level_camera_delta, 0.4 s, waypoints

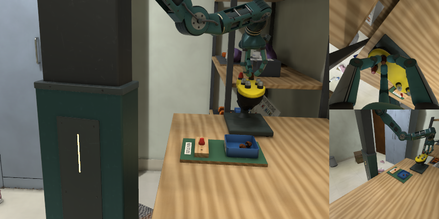R 339 193 1324, 9 100 4, 12 3 -99, 16, tips 0 -16 152, 14 8 152, -14 8 152. Base. Camera 1207, 0 25 97, 100 -1 0

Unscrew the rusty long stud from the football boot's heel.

R499500500509600505501t500500500i501500500m500500500 B500500500
